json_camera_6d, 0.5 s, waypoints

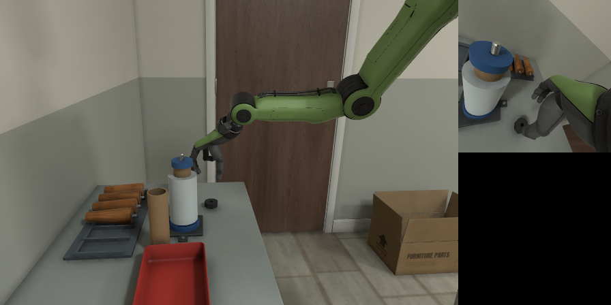R -63 59 907, -1 95 30, -85 -16 49, 61, tips 15 9 124, 24 85 126, 6 85 125, -10 40 66. Camera 1251, 1 -95 -30
{"arm": {"position": [-0.063, 0.059, 0.907], "rotation": [-0.521, 0.253, -0.815, -0.853, -0.164, 0.495], "gripper": 0.061, "thumb": [0.015, 0.009, 0.124], "index": [0.024, 0.085, 0.126], "middle": [0.006, 0.085, 0.125], "ring": [-0.010, 0.040, 0.066]}}

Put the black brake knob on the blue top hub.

{"arm": {"position": [-0.055, 0.126, 0.944], "rotation": [-0.483, 0.261, -0.836, -0.876, -0.159, 0.456], "gripper": 0.061, "thumb": [0.015, 0.009, 0.124], "index": [0.024, 0.085, 0.126], "middle": [0.006, 0.085, 0.125], "ring": [-0.010, 0.040, 0.066]}}
